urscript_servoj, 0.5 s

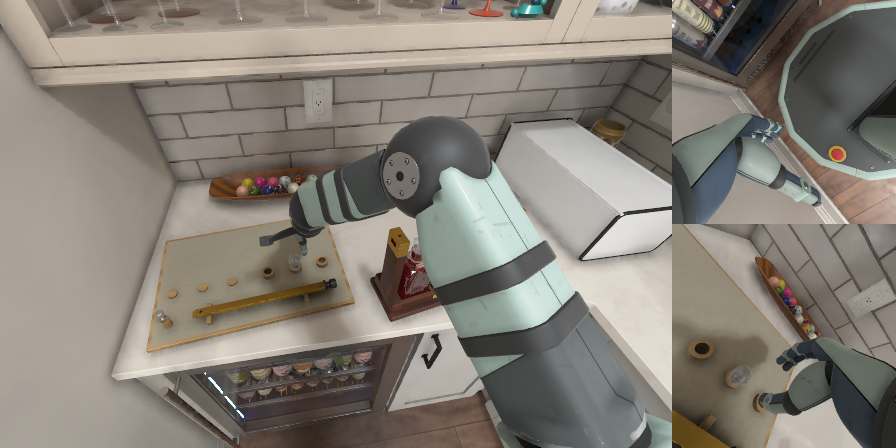R joints 126 -7 22 87 24 -2 9, 610 -69 1026, 0 0 -100, 100 -6 0, 44, tips 13 11 105, 20 67 106, 6 67 105, -8 34 55. L joints 16 -2 -2 34 1 18 3, 27 190 480, -61 0 -79, -79 0 61, 81, tips 13 10 103, 18 -89 104, 3 -89 105, -11 -90 102. Torso joints 827. Base. Head -15 45. Camera 132 -20 1563, 68 -19 -71, -26 -96 0
servoj([2.1931, -0.1294, 0.3897, 1.5154, 0.4251, -0.0328, 0.1608]) # right
rq_move(117) # right
set_thumb([0.013, 0.011, 0.105]) # right
set_index([0.020, 0.067, 0.106]) # right
set_middle([0.006, 0.067, 0.105]) # right
set_ring([-0.008, 0.034, 0.055]) # right
servoj([0.2715, -0.0326, -0.0288, 0.5958, 0.0261, 0.3190, 0.0458]) # left
rq_move(0) # left
set_thumb([0.013, 0.010, 0.103]) # left
set_index([0.018, -0.089, 0.104]) # left
set_middle([0.003, -0.089, 0.105]) # left
set_ring([-0.011, -0.090, 0.102]) # left
set_torso([0.827])
set_base([0.000, 0.000, 0.0000])
set_head([-0.2671, 0.7855])

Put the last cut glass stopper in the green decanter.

servoj([2.1581, -0.2008, 0.4225, 1.4493, 0.4848, -0.0549, 0.2335]) # right
rq_move(116) # right
set_base([0.000, 0.000, 0.0001])
